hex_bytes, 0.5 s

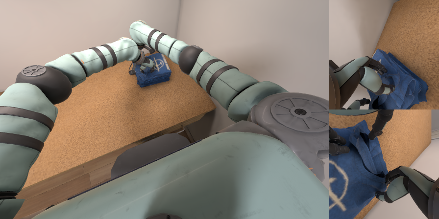R -131 491 577, 24 79 57, -83 47 -30, 23, tips 13 23 103, 18 58 105, 3 59 105. L -86 487 465, -23 94 24, -93 -14 -33, 38, tips 13 -15 104, 18 -64 105, 4 -66 105. Base. Camera 1393, 3 91 42, 100 -3 0

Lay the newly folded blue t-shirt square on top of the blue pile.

7EB8227EC800800800FFF8309387597F471279980D7607D380A81F80D800800800C998077227E68008A37E980185F7EE800800800
